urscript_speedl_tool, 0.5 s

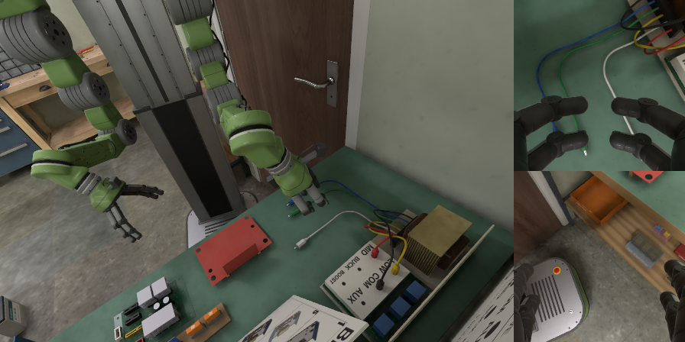R -429 507 435, 55 83 -5, -15 4 -99, 126, tips 18 -74 147, 18 74 147, -18 74 147, -18 -74 147. L 50 468 389, 43 89 11, 15 5 -99, 20, tips 18 18 131, 18 -18 130, -18 -18 130, -18 18 131. Base. Camera 560, -13 67 73, 98 19 0

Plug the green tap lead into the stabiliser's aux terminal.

speedl(in_tool([0.000, 0.000, 0.000, 0.00, 0.00, 0.00]), a=5) # right
rq_move(0) # right
set_thumb([0.000, 0.000, 0.000]) # right
set_index([0.000, 0.000, 0.000]) # right
set_middle([0.000, 0.000, 0.000]) # right
set_ring([0.000, 0.000, 0.000]) # right
speedl(in_tool([-0.068, -0.058, 0.041, 0.24, -0.70, -0.71]), a=5) # left
rq_move(216) # left
set_thumb([0.000, 0.000, 0.000]) # left
set_index([0.000, 0.000, 0.000]) # left
set_middle([0.000, 0.000, 0.000]) # left
set_ring([0.000, 0.000, 0.000]) # left
set_base([0.000, 0.000, 0.000])
